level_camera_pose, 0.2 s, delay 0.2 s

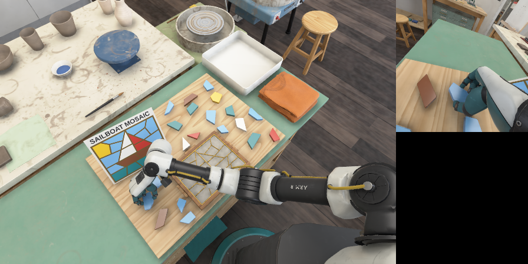R -201 892 211, 11 96 -27, -90 -2 -44, 20, tips 15 21 124, 15 69 125, 6 44 71, -10 40 63, -21 39 57. Base. Camera 924, -1 87 49, 100 1 0
R450723303511596473410498456020t500500500i500500500m500500500r500500500l500500500 B500500500

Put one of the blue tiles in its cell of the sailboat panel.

R452716305509596472407498464005t501516497i502487497m500500496r500500496l500500497
